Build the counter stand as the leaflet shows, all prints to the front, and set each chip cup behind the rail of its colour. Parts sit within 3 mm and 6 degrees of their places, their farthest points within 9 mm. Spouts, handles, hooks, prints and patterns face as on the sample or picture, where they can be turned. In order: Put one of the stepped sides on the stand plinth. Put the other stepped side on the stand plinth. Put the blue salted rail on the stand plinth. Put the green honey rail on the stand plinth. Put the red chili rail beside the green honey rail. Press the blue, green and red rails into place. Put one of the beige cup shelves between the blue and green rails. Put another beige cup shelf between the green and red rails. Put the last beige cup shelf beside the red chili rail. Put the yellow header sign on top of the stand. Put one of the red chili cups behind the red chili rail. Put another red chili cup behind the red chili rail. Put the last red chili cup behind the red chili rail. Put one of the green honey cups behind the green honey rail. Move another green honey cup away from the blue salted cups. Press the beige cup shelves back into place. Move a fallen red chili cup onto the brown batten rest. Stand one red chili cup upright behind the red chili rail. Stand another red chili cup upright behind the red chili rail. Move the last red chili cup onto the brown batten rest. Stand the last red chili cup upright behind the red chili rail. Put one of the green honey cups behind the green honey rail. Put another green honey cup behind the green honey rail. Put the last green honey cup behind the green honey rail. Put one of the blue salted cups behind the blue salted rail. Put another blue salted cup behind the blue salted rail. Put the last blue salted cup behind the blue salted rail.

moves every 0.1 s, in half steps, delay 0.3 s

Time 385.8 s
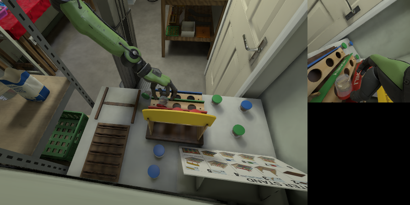C558 R505637344508591460597484484056t515511624i523582626m506582625r490540566e426550391

R497508505513526491500
R498506503510522492500
R499504502506516494500
R499502502503510495500
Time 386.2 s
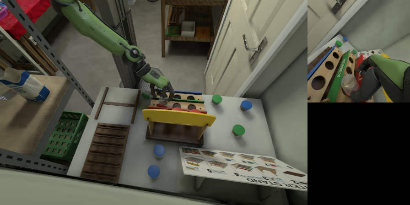C558 R503639347507595469590481462056t515511624i523582626m506582625r490540566e424553393

hold
R502500501500500500500
hold
hold
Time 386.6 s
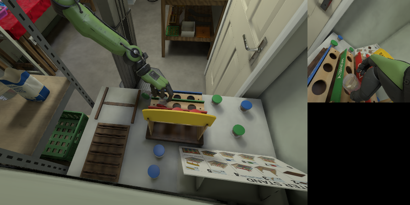C558 R503640347508596471586479454056t515511624i523582626m506582625r490540566e424554394

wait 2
R500504500498500499500
R499508497
R499514497498500496500
R500518496496498495500
R503522495496498495500
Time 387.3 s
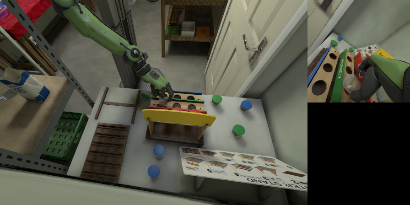C558 R503641347508595471586479454056t515511624i523582626m506582625r490540566e423556395

R502522494495500497500
R503518495497500498500
R502514497498500496500
R501508498
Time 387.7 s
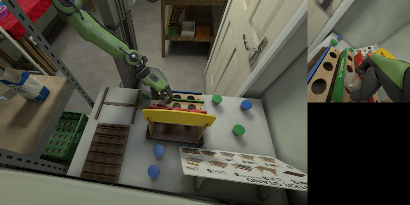C558 R503644346511594468586475456056t515511624i523582626m506582625r490540566e422565399

hold
R500500500
hold
Rt500504500i500496500m500496500
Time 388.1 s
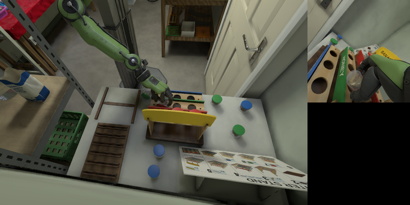C558 R504647345513594467586473456056t515511624i523582626m506582625r490540566e422568400

Rt500505500i500495500m500495500
Rt500505500i500495500m500495500
Rt500504500i500495500m500495500
Rt500499500i501500500m500499500
Rt500504500i500498500m500498500
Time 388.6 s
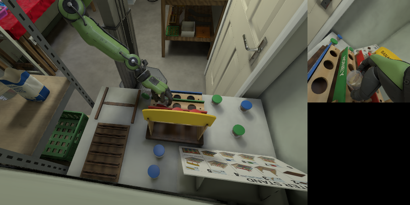C558 R504647345513594467586473456048t515515624i523579626m506578625r490540566e423568401

Rt501509499i500496499m500497499r500501498
Rt501512498i499494499m500495498r500500497
R500498500r500500497
R500492500501500503500t501511498i499493499m500493498r500500497
R499484502m500494499r500500497
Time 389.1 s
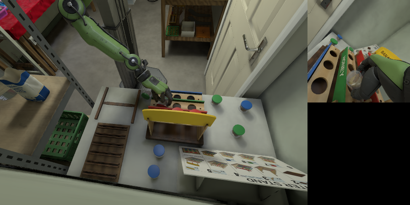C558 R504647345513594467586473456046t515517624i524577625m506577625r490540565e423568400

R501480503503500502500r500500497
R501478503503500502500r500501497
R501480503502500504500
R501482503t500512499r500501498
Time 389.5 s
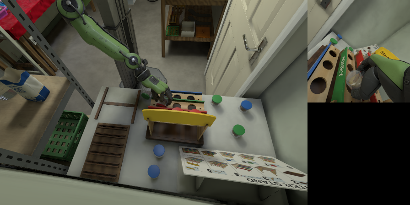C558 R503645345511594468586474456045t515517624i524577625m506576625r490540561e422564398

R501490503
Rr500501498
R499498502500500500500
hold
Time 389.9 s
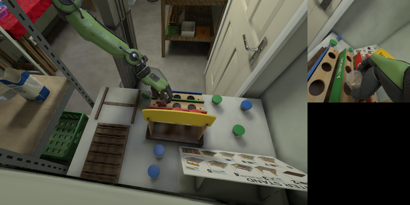C558 R503641345509595469586477455045t515517624i524577625m506576625r490541558e423559395

R500500500
hold
hold
hold
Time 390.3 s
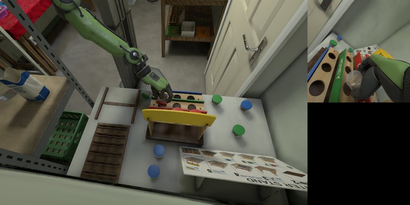C558 R503641346509595469587477455045t515517624i524577625m506576625r490542556e423558395

R498496503499502502500
R497494505498506506500
R492490509496510509500
R489488514494514513500
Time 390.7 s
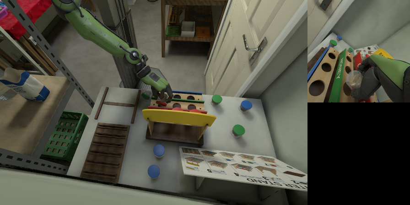C558 R503641346509595469586477455045t515517624i524577625m506576625r490542556e423558395

R482484517492518516500
R475486520492520516500
R469488518490522515500
R459494516490524515500
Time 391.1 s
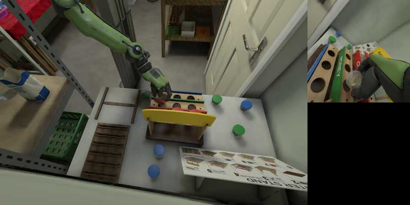C558 R500639348497594465583483447045t515517624i524577625m506576625r490542556e424553393

R448500514491528513500
R440506511491530513500
R435516505492532512500
R431526500495532511500
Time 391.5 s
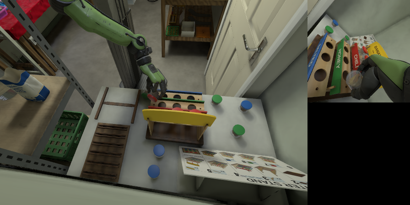C558 R492637351481590461575487435045t515517624i524577625m506576625r490542556e424551392

R430534498497534508500
R429540495499534509500
R433544493499532509500
R434546491501532510500
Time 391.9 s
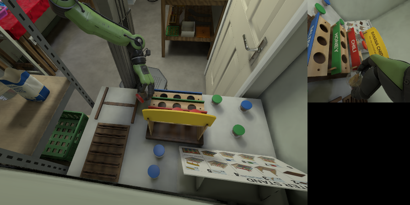C558 R477642351466587464558489419045t515517624i524577625m506576625r490542556e420558397

R434546491502534508500
R434548491502534508500
R438548489502532508500
R443548489503532509500
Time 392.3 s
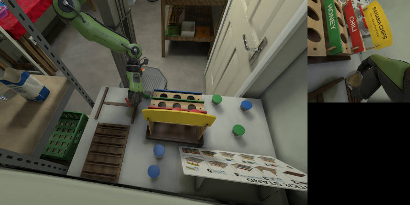C558 R463651350453584474538493408045t515517624i524577625m506576625r490542556e417570405

R449546491503532509500t502512498r500501500
R459544493503528507500
R474534495502520504500
R485522497503514502500
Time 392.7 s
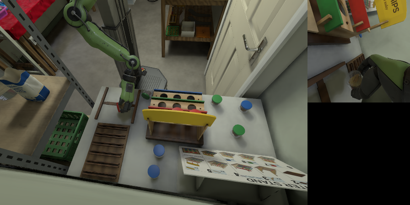C558 R450662349443581488515497401045t515517624i524577625m506576625r490543556e421581410

R494510498
R498502499500502500500
hold
hold
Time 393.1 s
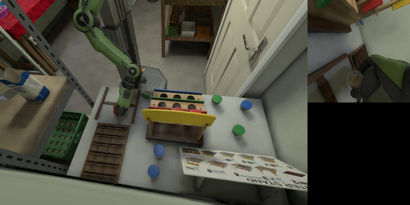C558 R446667348440580497504499400045t516517624i524577625m506576625r490543556e425586412

Rt500512498
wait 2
R502506501501498498500
R502512501502496497500
R501516503
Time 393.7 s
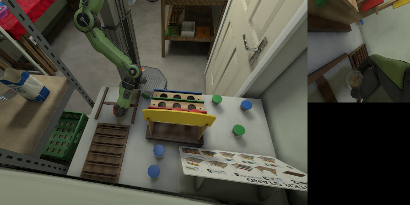C558 R446667348440580497504499400045t516517624i524577625m506576625r490543556e425586412

R499516502502498497500
R500516500
R500512500503500499500
R502510501
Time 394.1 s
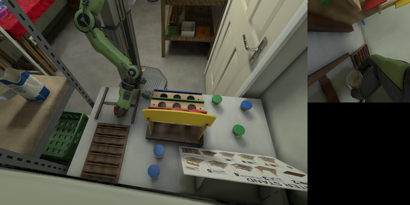C558 R446670348442582497506500400045t516517624i524577625m506576625r490543556e425587413

R502508501501502498500
R500504500
R500502500500500500500
hold
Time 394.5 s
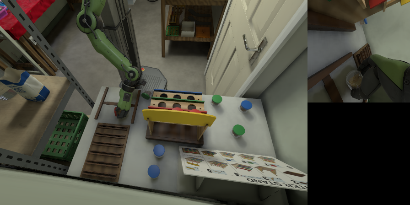C558 R446673348443582498506502400045t515517624i524577625m506576625r490543556e427588414

hold
hold
Rt500506500i500497500m500497500
Rt501500500i500500501m500499500
Rt500499500i500502500m500501500
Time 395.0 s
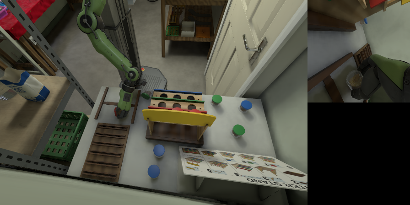C558 R446673348443582498506502400045t515517624i523577625m506576625r490543556e427588414

Rt500497500i500503500m500503500
Rt500497500i500504500m500504500
Rt500497500i500503500m500504500
Rr500498504
Rr500499505
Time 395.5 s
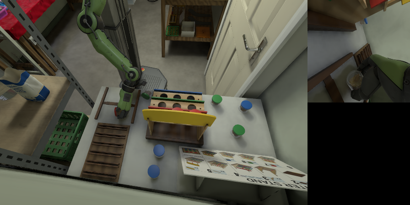C558 R446673348443582498506502400051t514514624i524580626m506579625r490543556e427588414

R504494500m500501500r500499505
R512482500497500501500r500499505
R518474502r500499504
R521470501496498500500r500499504
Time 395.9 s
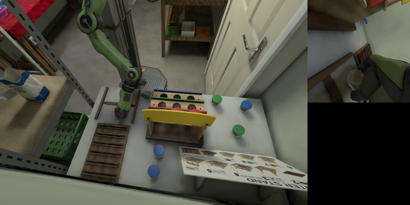C558 R447673348443582498506502400055t514512624i524582626m506582625r490542561e427588414

R514474504494494494500
R502484504493492486500
R492492505491490480500
R487494506492488476500
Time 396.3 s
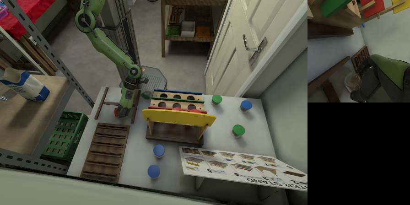C558 R450667348444583494508498400055t514512624i524582626m506582625r490540566e425585412

R487492506496486473500
R485494505500486474500
R484494502502488475500
R483494501506490475500
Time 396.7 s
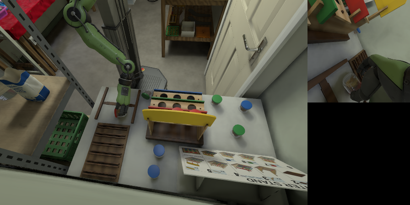C558 R449665349459590486515491402055t514512624i524582626m506582625r490540566e416576410

R483494501509492475500
R481494497514494475500
R480496494516498475500
R483498494519502474500
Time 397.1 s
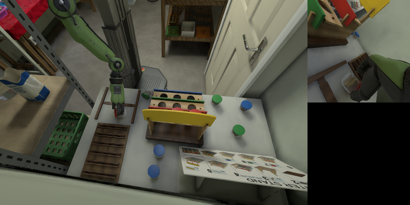C558 R446664349477596487521492403055t514512624i524582626m506582625r490540566e411563405

R484500492519504474500
R482500491519506474500
R482502491518508476500
R484502492516510475500
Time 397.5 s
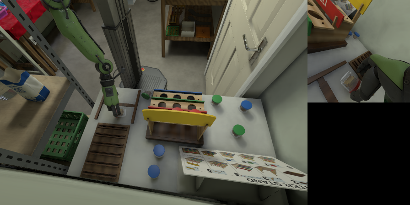C558 R443664348496600499520500402055t514512624i524582626m506582625r490540566e412554401

R484504495516512475500
R486504496515512474500
R489506495512512474500
R491506496512512474500
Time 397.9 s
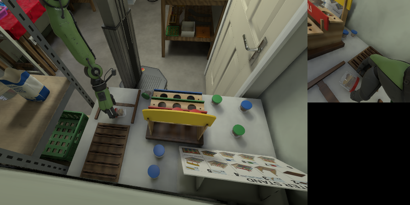C558 R440665347514598512514510401055t514512624i524582626m506582625r490540566e411554401

R492504497510510478500
R494502498505506484500
R497502501504504491500
hold
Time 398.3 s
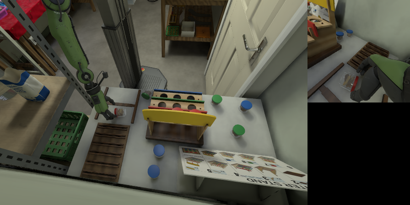C558 R439665346533593518509516402055t514512624i524582626m506582625r490540566e409560405

hold
hold
R504506498497500498500
R508512495494500494500
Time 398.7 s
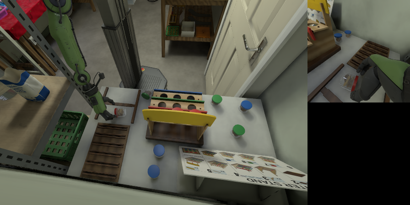C558 R438666346537591519508517402055t514512624i524582626m506582625r490540566e409561406

R511520498492502495500
R513526501492502497500
R511526505492502497500
R509520504
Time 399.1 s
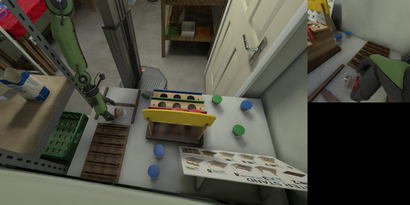C558 R440668346540590516508514401055t514512624i524582626m506582625r490540566e410566408

R506512502
hold
R500500500500500500500
hold
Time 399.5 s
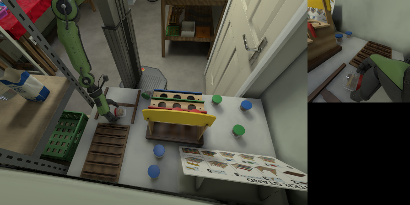C558 R442672346541590512507510401055t514512624i524582626m506582625r490540566e411572411

Rt501504500i500496500m500496500
Rt501505500i500495500m500495500
Rt500505500i500495500m500495500
Rt500504500i500495500m500495500
Rt500499500i500499500m500499500
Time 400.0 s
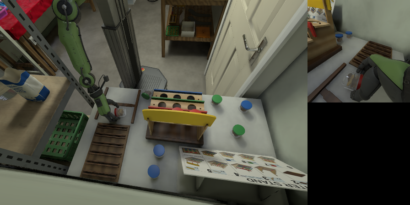C558 R442672346541590512507510401049t515515624i524579626m506579625r490540566e411572411

Rt500504499i500498499m500498499r500500499
Rt501510499i500497499m500497499r500500497
Rt501513499i500495500m500495499
R500498500i499495500r500500497
R500494500t501512498i499493499m500493498r500500497
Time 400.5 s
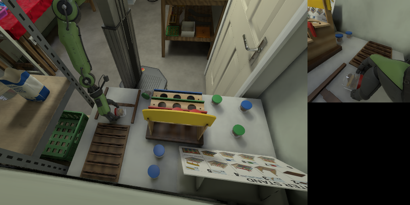C558 R442672346541590512507510401046t515516624i524576625m506577625r490540565e411572411

R500488500502500501500r500500497
R499482497503498502500m500493499r500500497
R498480499504498500500r500501497
R500480500504498500500
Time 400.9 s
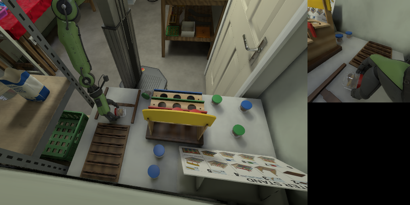C558 R442671346541590513507511401045t515516624i524576625m507577625r490540561e410570410

R500484500504500500500
R500490500r500501498
R499496502502500501500
hold
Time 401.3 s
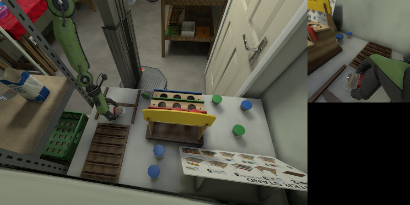C558 R442667346540590516508514401045t515516624i524575625m507576625r490541558e410565407

hold
hold
R504496498498496499500
R510490495497490501500
R519484493496480500500
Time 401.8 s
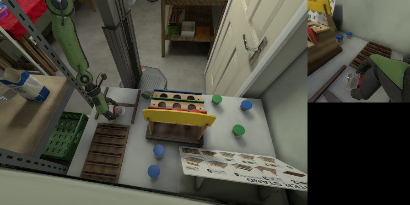C558 R442667346539590517508515401045t515516624i524575625m507576625r490542556e410564407

R524478492494472498500
R528472490493468500500
R531470489491468499500
R533470490492466497500
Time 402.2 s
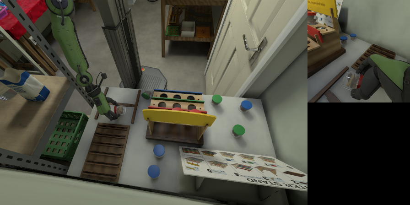C558 R445664345538591519521512403045t515516624i524575625m507576625r490542556e411563405

R532468492491466496500
R530466491489466498500
R532466492488468497500
R532468492488468497500
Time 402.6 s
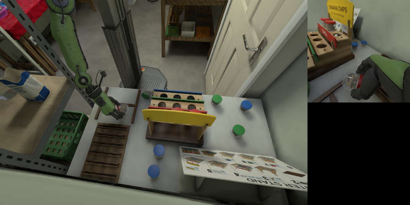C558 R451658343534592522543506410045t515516624i524575625m507576625r490542556e414561402

R532466492486468496500
R530466493486468496500
R530466493486468496500
R529466495486468496500
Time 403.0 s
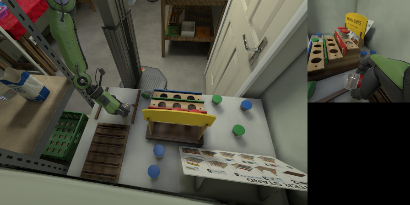C558 R457651341530593521563497423045t515516624i524575625m507576625r490542556e416558399

R529466495484470495500
R530464493484470495500
R529466495484470495500
R529466495483470494500
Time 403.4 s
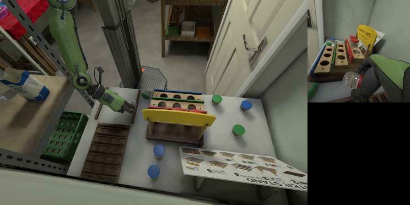C558 R464644339529594518579487440045t515516624i524575625m507576625r490542556e419556397

R529466495483470494500
R529466495480472494500
R529468495480472494500
R528470497478472493500
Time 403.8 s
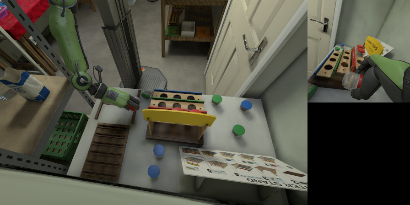C558 R470637338529595512589478460045t515516624i524575625m507576625r490542556e422554394

R528472497478474493500
R529472495477476495500
R531472496475476494500
R530476498474476493500
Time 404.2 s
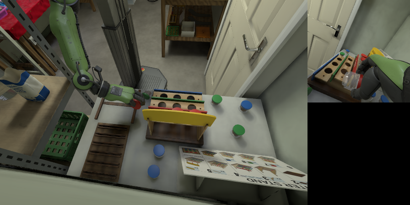C558 R476631336532595504594469483045t515516624i524575625m507576625r490542556e424552393

R528480497473478494500
R529482495473480494500
R530486493471482493500
R528490494471484493500
